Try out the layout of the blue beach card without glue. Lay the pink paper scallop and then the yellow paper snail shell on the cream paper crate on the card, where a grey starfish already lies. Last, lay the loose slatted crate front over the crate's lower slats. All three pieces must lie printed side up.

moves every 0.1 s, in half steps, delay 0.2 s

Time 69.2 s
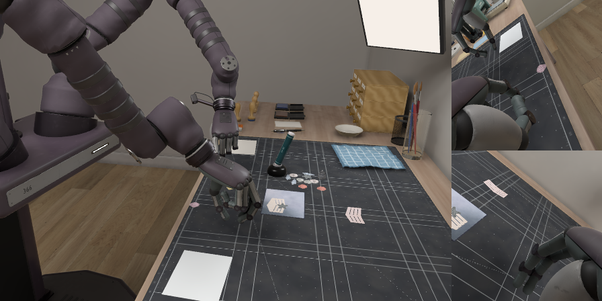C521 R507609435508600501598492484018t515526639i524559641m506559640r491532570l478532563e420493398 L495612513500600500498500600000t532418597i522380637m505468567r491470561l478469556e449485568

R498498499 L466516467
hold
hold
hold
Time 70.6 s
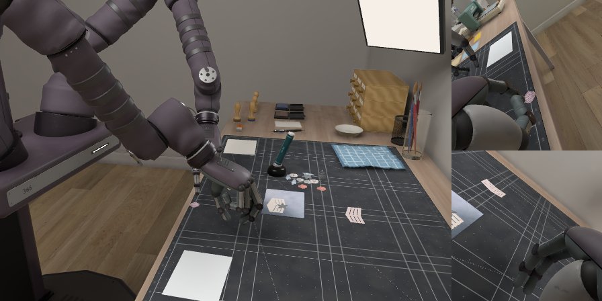C521 R507609435509600501598491484018t515526639i524559641m506559640r491532570l478532563e420493398 L485618496500600500498500600000t532419595i522380637m505468567r491470561l478469556e455488560

L497514493
L498508499t500500503
hold
hold
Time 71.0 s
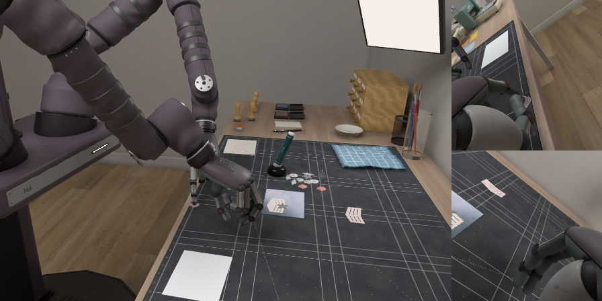C521 R507609435509600501598491484018t515526639i524559641m506559640r491532570l478532563e420493398 L484621493500600500498500600000t532419594i522380637m505468567r491470561l478469556e458490559

Lt500499501i501500499
Li501500500
Li502500500
hold
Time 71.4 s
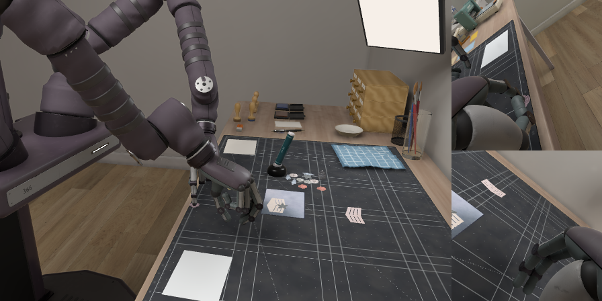C521 R507609435509600501598491484018t515526639i524559641m506559640r491532570l478532563e420493398 L484622493500600500498500600000t532418598i522379637m505468567r491470561l478469556e458490559

Li501501501
Li499501501
L496500499i498502501
L494500501i497502501
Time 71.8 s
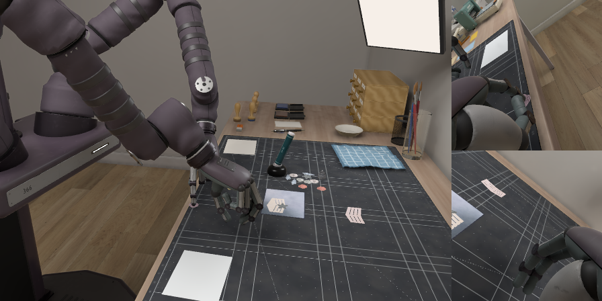C521 R507609435509600501598491484018t515526639i524559641m506559640r491532570l478532563e420493398 L484622493500600500498500600000t532418598i523379637m505468567r491470561l478469556e458490559

L493500500i497503501
L493500503
L494500501i500503501
L494498501i502503500
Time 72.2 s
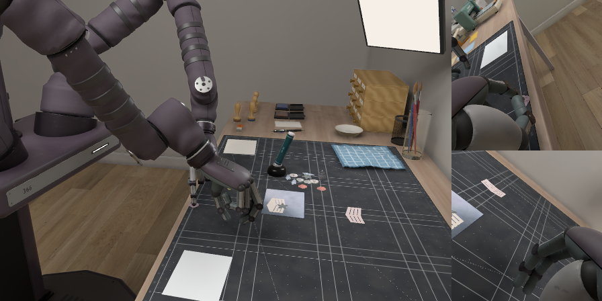C521 R507609435509600501598491484018t515526639i524559641m506559640r491532570l478532563e420493398 L483622493500600499498501600000t532418598i520379637m505468567r491470561l478469556e458490559

L494498501t500500499i504503500
Li505502500
L497498501i505500500
L498496499i503498500
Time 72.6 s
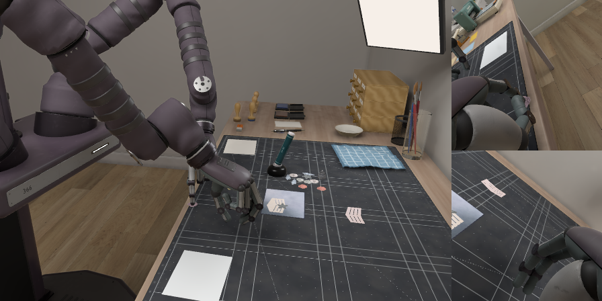C521 R507609435509600501598491484018t515526639i524559641m506559640r491532570l478532563e420493398 L483622493500600499498501600000t532418597i523382637m505468567r491470561l478469556e457490560

L498494499i499499501
L501488503i494500501
L508472513t500500499i495499500
R495498507 L520460528i498499499
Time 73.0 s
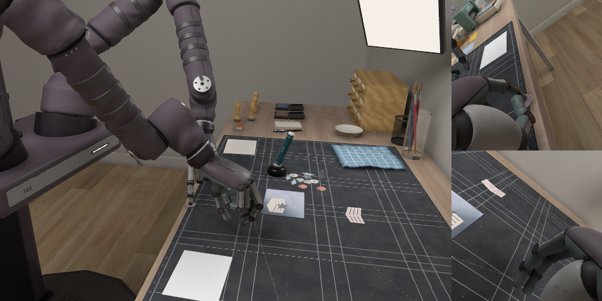C521 R507609435509600501598491484018t515526639i524559641m506559640r491532570l478532563e420493398 L483621493500600500498500600000t532418597i524380638m505468567r491470561l478469556e457489559

R487498523 L537456549
R478500543 L550462568e473484525
R468502565e512492528 L564470587
R460502579 L571478594
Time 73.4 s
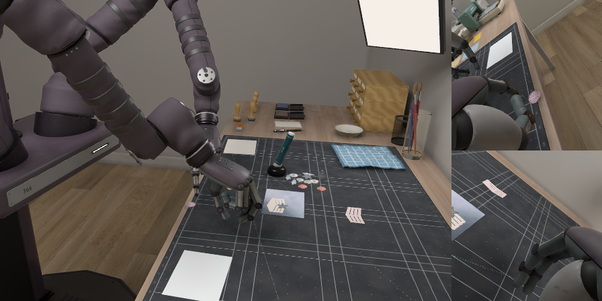C521 R506609438509600501598491484018t515526639i524559641m506559640r491532570l478532563e420493399 L488615499500600500498500600000t532418596i522379637m505468567r491470561l478469556e453486562

R452504588 L577486601t500501499
R445506595 L577492601
R439508596 L573496598
R436510594 L568498592
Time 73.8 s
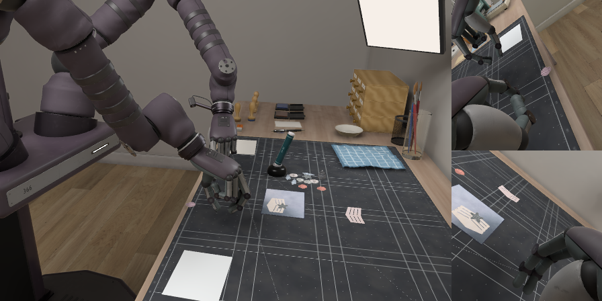C521 R500610451509600501598491484018t515526639i524559641m506559640r491532570l478532563e422492404 L500613514500600500498500600000t532419595i522379637m505468567r491470561l478469556e451487568

R434512586e523500545 L559498581
R432514575 L547500566t500500499
R435516557 L531500543t500500499
R441514540 Lt500499502
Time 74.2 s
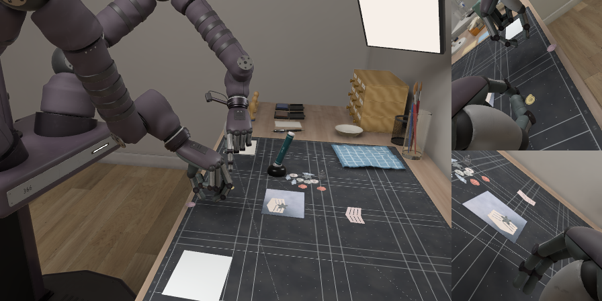C521 R490612465509600500598491484018t515526639i524559641m506559640r491532570l478532563e426492410 L510613528500600499498501600000t532419595i522379637m505468567r491470561l478469556e452492572

R461510522
R477504509 Lt501499503
Lt501500502
hold
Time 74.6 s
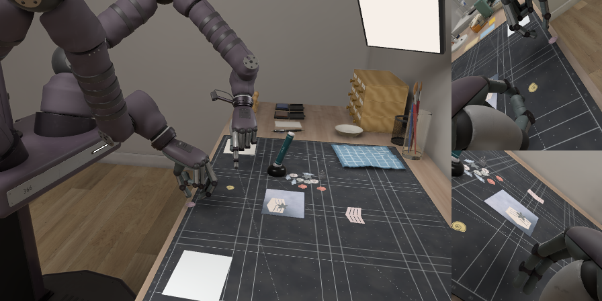C521 R483614470509600500598491484018t515526639i524559641m506559640r491532570l478532563e428493413 L512613531500600500498500600000t532418597i522379637m505468567r491470561l478469556e453493573

Lt500500501
hold
R502494494
R512480482
R527468460
R545466434
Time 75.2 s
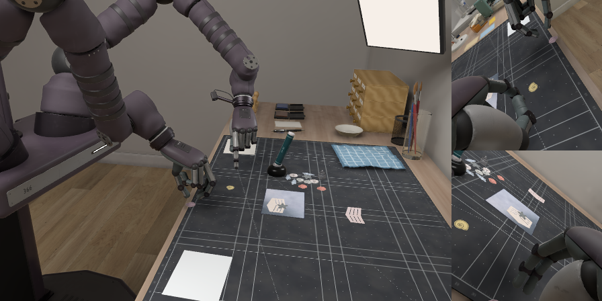C521 R482613470509600500598491484018t515526639i524559641m506559640r491532570l478532563e427492412 L512613531500600500498500600000t533418598i522379637m505468567r491470561l478469556e453493573

R557472413 L493496495
R570482398 L479496481
R575490389 L462494464t500500499
R577496388e484510460 L444492447
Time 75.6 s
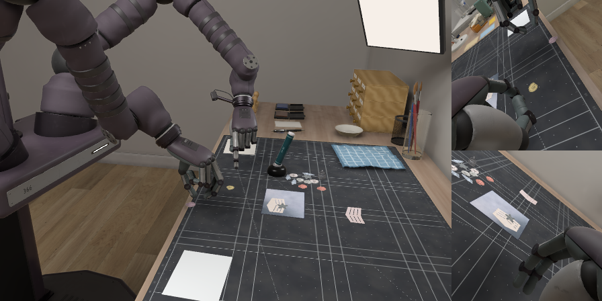C521 R490609460509600500598492484018t515526639i524559641m506559640r491532570l478532563e422490406 L512613530500600500498500600000t533418598i522379637m505468567r491470561l478469556e453492572

R572500391 L429490437
R563500405 L422492430
R551502421 L416494424
R532500449 L416498424t500500499
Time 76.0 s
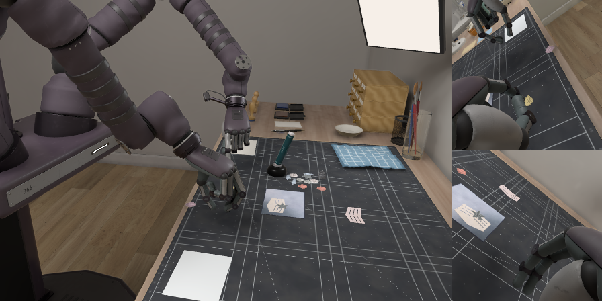C521 R502608443508600501598492484018t515526639i524559641m506559640r491532570l478532563e420492400 L503612523500600500498500600000t533418597i522379637m505468567r491470561l478469556e450488570

L420502429
L432512439
L447518454
L468516473
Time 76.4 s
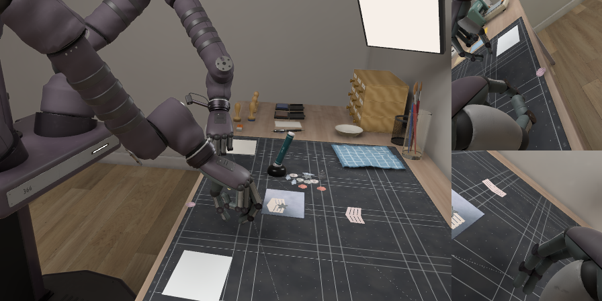C521 R507609435508600501598492484018t515526639i524559641m506559640r491532570l478532563e419493398 L491612511500600500498500600000t533418597i522379637m505468567r491470561l478469556e448484567

L483508486t500500499
hold
hold
hold
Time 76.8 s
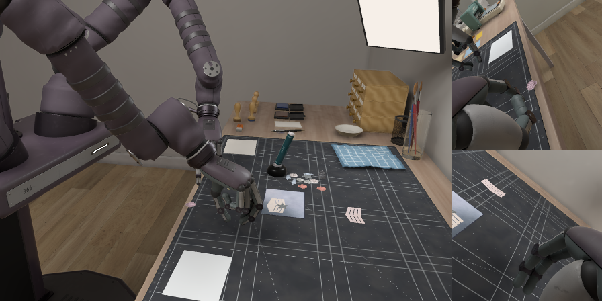C521 R507609435509600501598491484018t515526639i524559641m506559640r491532570l478532563e419493398 L486614506500600500498500600000t533418596i522379637m505468567r491470561l478469556e449484566

L492502483
L488508465
L482514444
L481518436
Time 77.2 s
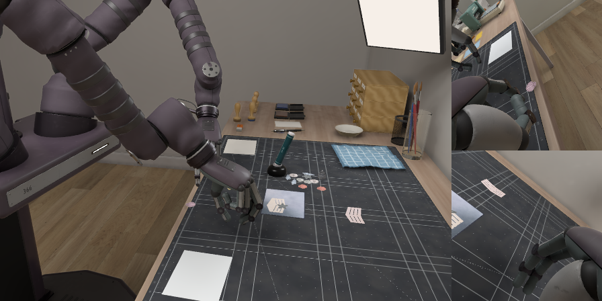C521 R507609435509600501598491484018t515526639i524559641m506559640r491532570l478532563e419493398 L485615504500600500498500600000t533418596i522379637m505468567r491470561l478469556e450485565

L483524440t500501499
L485530451
L490528469
L492520483
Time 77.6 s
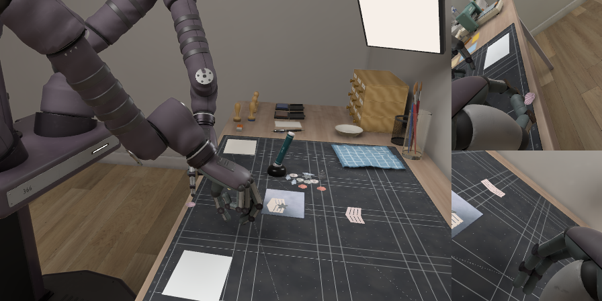C521 R507609435509600501598491484018t515526639i524559641m506559640r491532570l478532563e419493398 L483619495500600500498500600000t532419595i522379637m505468567r491470561l478469556e455487560

L496512495
L497508498t500499502
Lt500499503
hold
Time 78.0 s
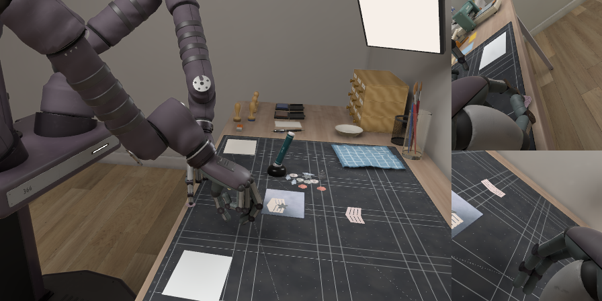C521 R507609435509600501598491484018t515526639i524559641m506559640r491532570l478532563e419493398 L482622493500600500498500600000t532419595i522379637m505468567r491470561l478469556e457489559

Lt500500502i500501501
Lt500500501
Li501502501
Li501502501
hold
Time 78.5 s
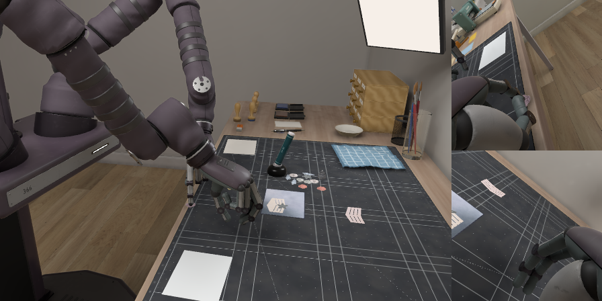C521 R507609435509600501598491484018t515526639i524559641m506559640r491532570l478532563e419493398 L482622493500600499498501600000t533418598i522379637m505468567r491470561l478469556e457490559

L500500500i500502501
hold
L503500499i500502500
Li499502500
L504498501t500500499i498502499
Li498501499
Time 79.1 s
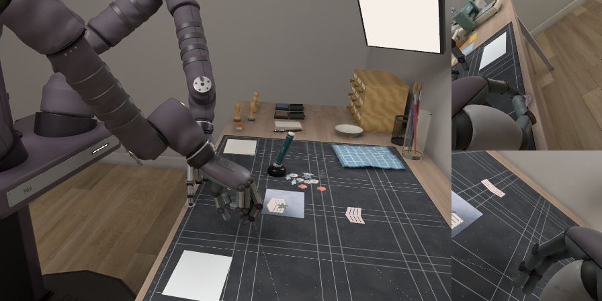C521 R507609435509600501598491484018t515526639i524559641m506559640r491532570l478532563e419493398 L482622493500600499498501600000t533418598i523380637m505468567r491470561l478469556e457490559

Li498500500
Lt500500499i500499500
L498496499i501499501
Li502499501
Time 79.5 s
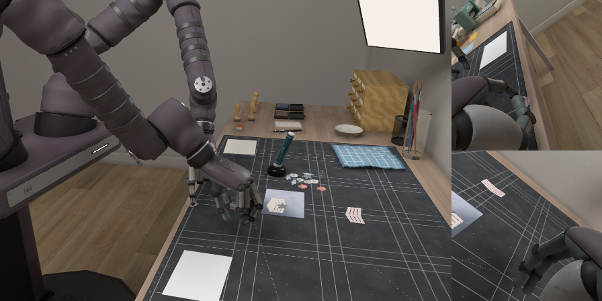C521 R507609435509600501598491484018t515526639i524559641m506559640r491532570l478532563e419493398 L483622493500600500498500600000t533419597i520380637m505468567r491470561l478469556e457490559

L498494499t500500499
L501490503
L507476512
R496498502 L518460524t500500499
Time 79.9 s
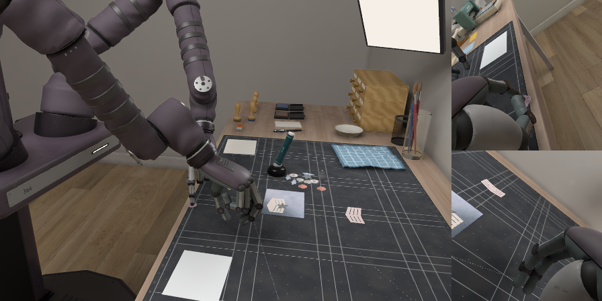C521 R507609435509600501598491484018t515526639i524559641m506559640r491532570l478532563e419493398 L483621493500600500498500600000t532419596i522379637m505468567r491470561l478469556e457489558

R489500519 L533456544
R480500540 L548460564
R470502562 L562470583t500500499
R462502578e516492533 L571478594
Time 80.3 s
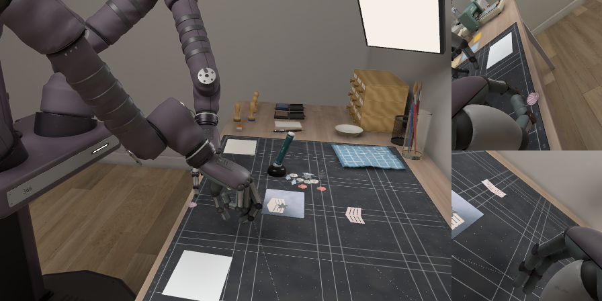C521 R506609437509600501598491484018t515526639i524559641m506559640r491532570l478532563e420493399 L487615498500600500498500600000t532419595i522379638m505468567r491470561l478469556e453486561

R453504587 L574484601
R446506594 L574490604
R440508595 L572496600t500500499
R437510595 L568498595t500501500
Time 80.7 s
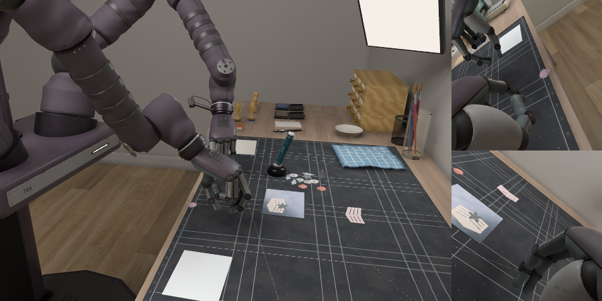C521 R500610450509600501598491484018t515526639i524559641m506559640r491532570l478532563e422492404 L499613513500600500498500600000t532419595i522379638m505468567r491470561l478469556e451487568

R435510589 L562500583t500500502
R433512578 L551500571t500499503
R432514560e518502534 L533500547t500499503
R439516543
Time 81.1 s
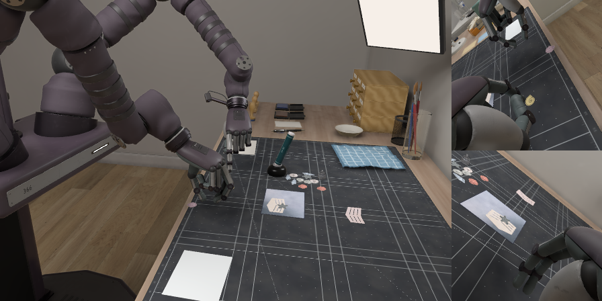C521 R490611464509600500598491484018t515526639i524559641m506559640r491532570l478532563e426492409 L510613527500600499498501600000t532419596i522379638m505468567r491470561l478469556e452492572

R456512526 Lt500500501
Lt500500501
hold
hold
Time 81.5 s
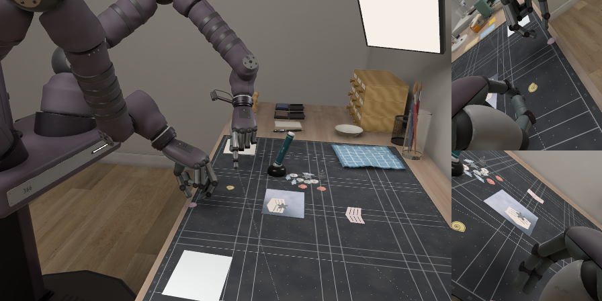C521 R483614470509600500598491484018t515526639i524559641m506559640r491532570l478532563e428493413 L512613531500600500498500600000t532418598i522379638m505468567r491470561l478469556e453493573

hold
R498508506
R500516514498500499500
R499526519 Lt500500499
R499530516
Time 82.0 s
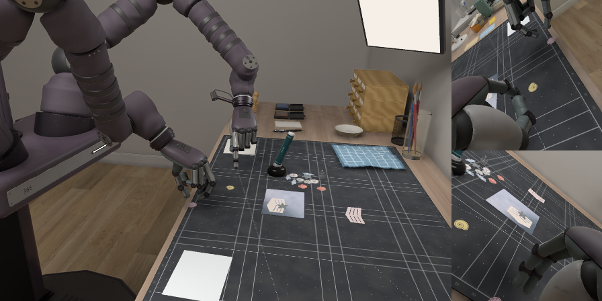C521 R482614471509600500598491484018t515526639i524559641m506559640r491532570l478532563e429494413 L512613531500600500498500600000t532418598i522379638m505468567r491470561l478469556e453493573

R499528509498500499500
R498522503
R497516501 Lt500500499
R498512499
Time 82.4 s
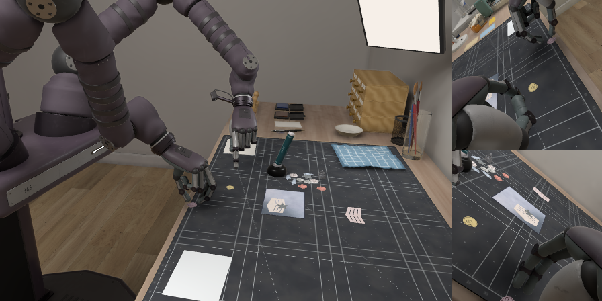C521 R482619473509600499598491484018t515526639i524559641m506559640r491532570l478532563e433498415 L512613531500600500498500600000t532418598i522379638m505468567r491470561l478469556e453493573

hold
hold
Lt500500499
hold
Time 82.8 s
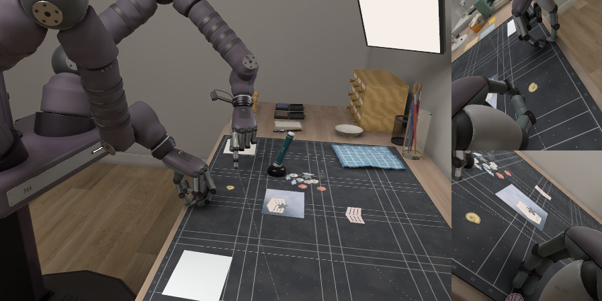C521 R483621473509600499598491485019t515525639i524559641m506559640r491532570l478532563e433499416 L512613531500600500498500600000t532418597i522379638m505468567r491470561l478469556e453493573

hold
R496502499t500505500i500495500m500496500
R494500498 Lt500500499
Ri500495500m500496500
R494500498t500505500i500494500m500495500
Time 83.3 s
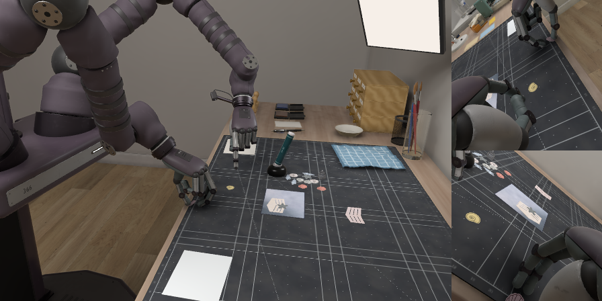C521 R482621473509600499598491485016t515526640i524556641m506557640r491532570l478532563e433499416 L512613531500600500498500600000t532419596i522379638m505468567r491470561l478469556e453493573

Rt500505500
Rt500505500i500494500m500495501
Rt500500499i500495499m500495500
Rm500495500 Lt500500499
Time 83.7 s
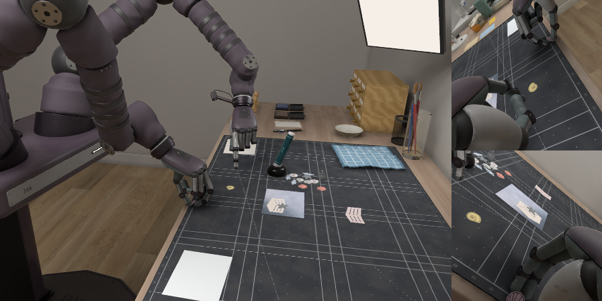C521 R482621473509600499598491484007t515530640i524550641m506552640r491532570l478532563e433499415 L512613531500600500498500600000t532419595i522379638m505468567r491470561l478469556e453493573

Rt500505499i499498499m500499499l500500499
Rt501507499m500500499r500501497l500500497
Rr500500496
Rt501505499l500501497 Lt500500503
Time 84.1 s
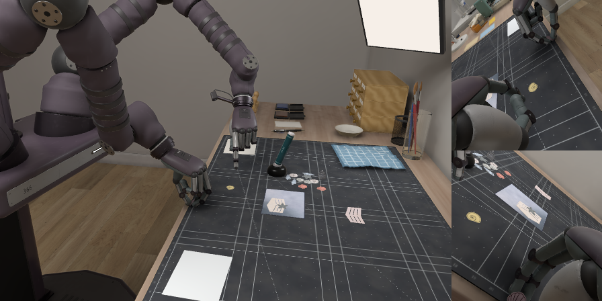C521 R482621473510600499598490485003t515530639i524547641m506548640r491532570l478532562e433499415 L512613531500600500498500600000t532418594i522379638m505468567r491470561l478469556e453493573

Rr500501497l500501497
Lt500500503
Lt500500502
hold
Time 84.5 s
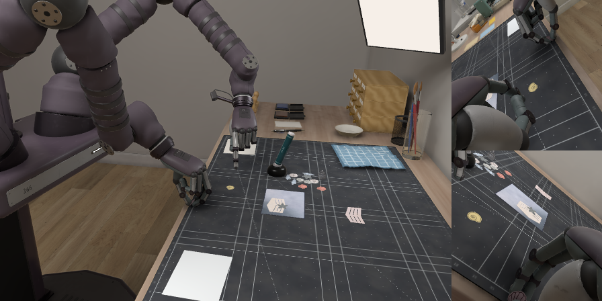C521 R482621473509600499598491485002t515531639i523548641m507549640r491534565l478533558e433499415 L512613531500600500498500600000t532419598i522379638m505468567r491470561l478469556e453493573

R499500497
R499498497t500504499r500500499
R499496497
R499494497
R498492499m500498499r500500499l500501499
R498490499 Lt500500499
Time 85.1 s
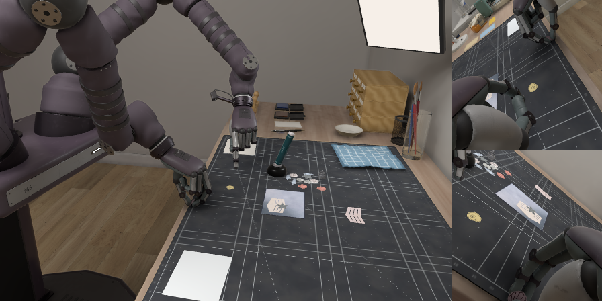C521 R482620473509600499598491484002t515531639i523548641m507549640r491534564l478533558e433499415 L512613531500600500498500600000t532419598i522379638m505468567r491470561l478469556e453493573

R498486499
R498480499
R497478501t500502500i500498499m499500500
R497482501 Lt500500499
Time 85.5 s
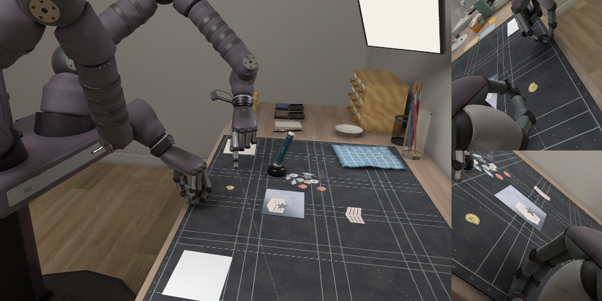C521 R482619473509600499598491485000t515534639i523547641m507548640r491534563l478534557e432498415 L512613531500600500498500600000t532419597i522379638m505468567r491470561l478469556e453493573

hold
Rt500502500
Lt500500499
Rm501499500
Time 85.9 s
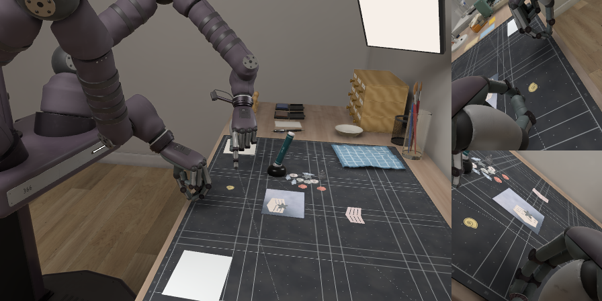C521 R482617473509600499598491484000t515534639i524547640m506548640r491534563l478534557e431496415 L512613531500600500498500600000t532419596i522379638m505468567r491470561l478469556e453493573

Rt501503499 Lt500500499
R501496498m500498499
R514484500499500504500 Lt500500499
R533470501502500508500i499498500
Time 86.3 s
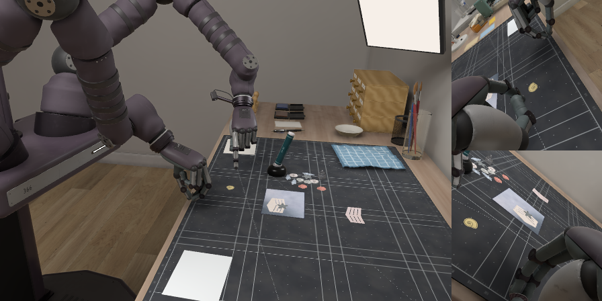C521 R482617473509600499598491485000t515535639i524547640m507548640r491534563l478534557e431496415 L512613531500600500498500600000t532419595i522379638m505468567r491470561l478469556e453493573

R558464503502502516500
R581466505505502521500 Lt500500499
R601472508506502523500
R614476510508502524500
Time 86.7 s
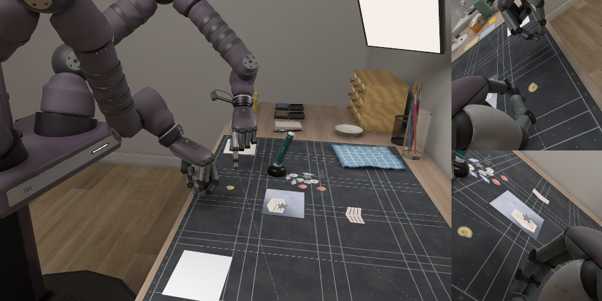C521 R489613474502600500599498484000t515534639i523546641m506548640r491534563l478534557e429493417 L512613531500600500498500600000t532419595i522379638m505468567r491470561l478469556e453493573

R621482510506502526500
R626486511506502526500 Lt500500503
R627492512506502523500
R625498512506502523500
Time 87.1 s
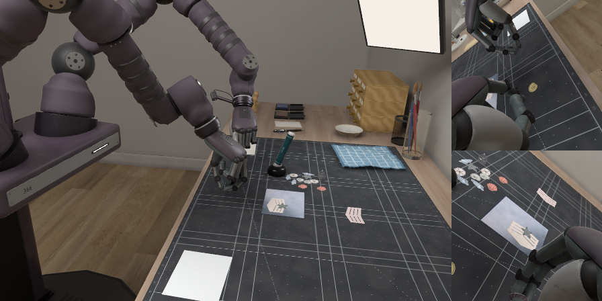C521 R507610475488599503598513483000t515534639i523546641m506548640r491534563l478534557e433495424 L512613531500600500498500600000t532419594i522379638m505468567r491470561l478469556e453493573

R619504511506502523500 Lt500499502
R608510508505502525500
R590518506506502523500
R570524504505502518500
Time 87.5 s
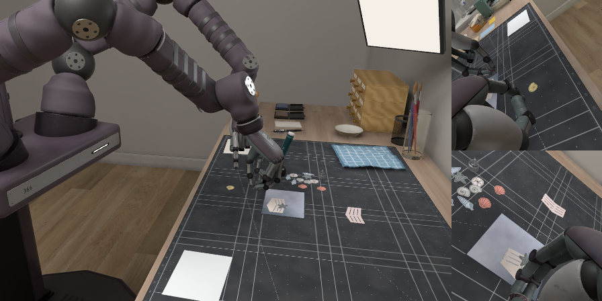C521 R526610477474596506595526482000t515534639i523546641m506548640r491534563l478534557e443510431 L512613531500600500498500600000t532418598i522379638m505468567r491470561l478469556e453493573

R543518500
R523510499502500504500t499503499
hold
hold
